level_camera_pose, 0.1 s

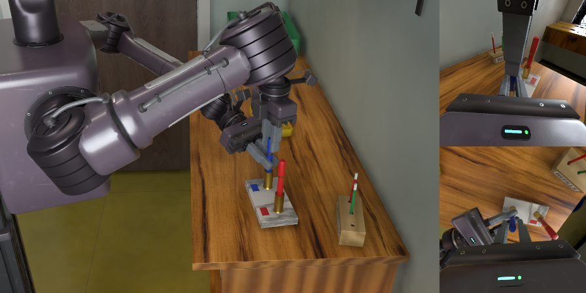R 120 600 979, 0 100 0, 47 0 -88, 21. L 122 650 977, 62 36 -70, -75 0 -66, 11. Base. Camera 740, 0 53 85, 100 -1 0
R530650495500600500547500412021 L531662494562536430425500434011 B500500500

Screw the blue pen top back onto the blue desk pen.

R530650495500600500582500443028 L531662494562537430425500434000
